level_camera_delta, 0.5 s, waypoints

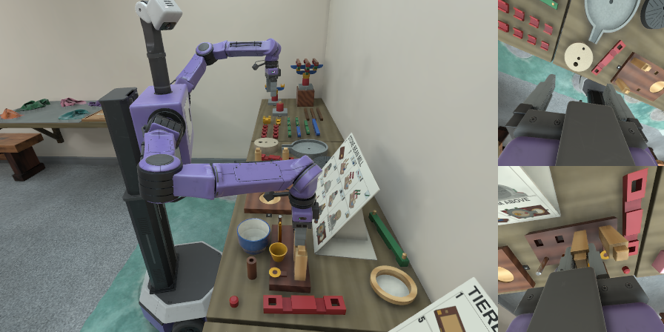R 121 540 562, 0 100 0, -11 0 -99, 29. L 104 317 1402, -1 100 1, 14 1 -99, 94. Base. Camera 1434, -2 47 88, 100 4 0

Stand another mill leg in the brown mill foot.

R505446552500500500490 L500499501500501500500 B500500500
